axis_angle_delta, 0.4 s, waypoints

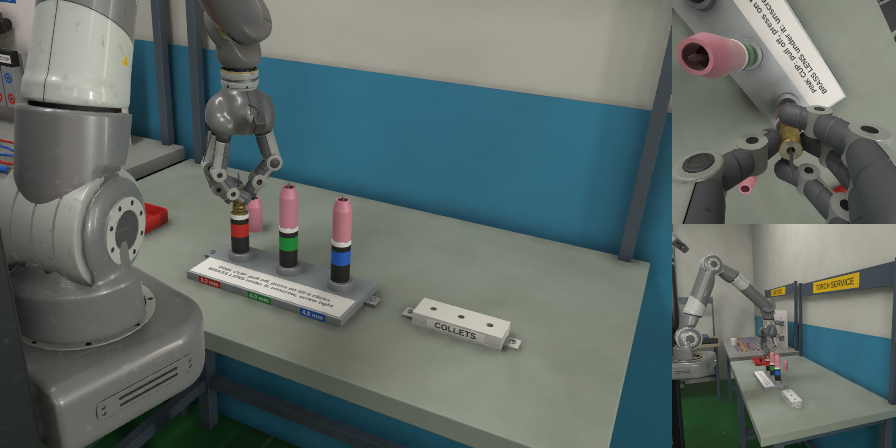R 473 206 147, 0 0 -100, -89 46 0, 15, tips 0 -14 174, 30 3 172, 0 24 179, -30 2 172. Camera -243 -601 570, 70 58 -41, 65 -76 3

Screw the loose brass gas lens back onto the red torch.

position: -0.4 -0.1 0.1; rotation: -0.01 0.01 -1.00 42.8; gripper: 0.0; thumb: 0.0 2.4 -1.2; index: 0.0 -0.2 0.0; middle: 0.0 -2.8 -1.0; ring: 0.0 -0.2 0.0
